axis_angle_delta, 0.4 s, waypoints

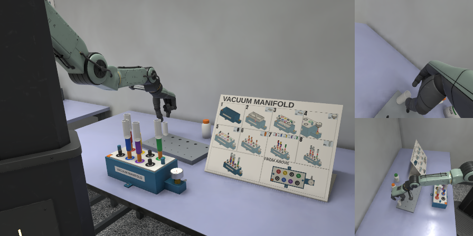R 575 -561 117, 4 -5 -100, 58 -81 6, 21, tips 20 28 148, 20 84 150, 8 52 90, -13 48 80. Base. Camera -722 -107 545, 88 -35 -31, -39 -92 -6

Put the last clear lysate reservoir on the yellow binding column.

position: 0.0 0.1 -3.8; rotation: -0.76 -0.64 -0.15 0.2; thumb: 0.0 0.0 0.0; index: 0.0 0.0 0.0; middle: 0.0 0.0 0.0; ring: 0.0 0.0 0.0
base: 0.0 0.0 0.0
